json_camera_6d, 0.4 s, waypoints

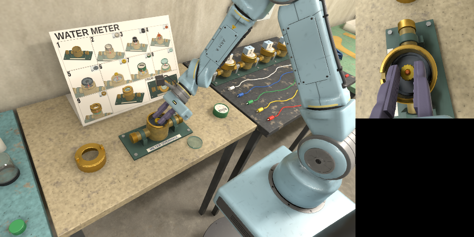R -65 -8 717, -71 70 5, -58 -62 53, 19. Camera 579, 11 -71 -69
{"arm": {"position": [-0.065, -0.008, 0.717], "rotation": [-0.401, -0.348, -0.848, -0.576, -0.623, 0.528], "gripper": 0.019}}

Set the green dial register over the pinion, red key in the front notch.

{"arm": {"position": [-0.065, -0.007, 0.718], "rotation": [-0.401, -0.347, -0.848, -0.577, -0.624, 0.528], "gripper": 0.034}}
